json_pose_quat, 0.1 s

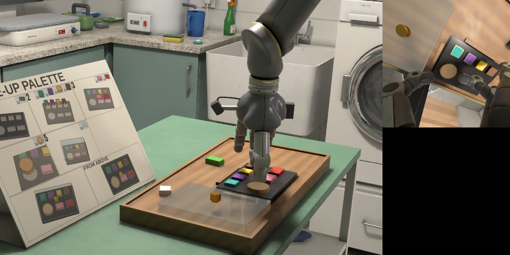R 532 -113 84, 2 -5 -100, 29 -96 5, 48, tips 0 -37 158, 30 117 163, 0 35 161, -30 117 163. Camera 312 1123 548, 27 -92 -29, -95 -29 4
{"arm": {"position": [0.532, -0.113, 0.084], "rotation": [0.025, 0.989, 0.145, 0.006], "gripper": 0.048, "thumb": [0.000, -0.037, 0.158], "index": [0.030, 0.117, 0.163], "middle": [0.000, 0.035, 0.161], "ring": [-0.030, 0.117, 0.163]}}

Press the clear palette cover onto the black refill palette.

{"arm": {"position": [0.550, -0.078, 0.101], "rotation": [0.028, 0.997, 0.075, 0.002], "gripper": 0.049, "index": [0.030, 0.124, 0.158], "ring": [-0.030, 0.124, 0.158]}}
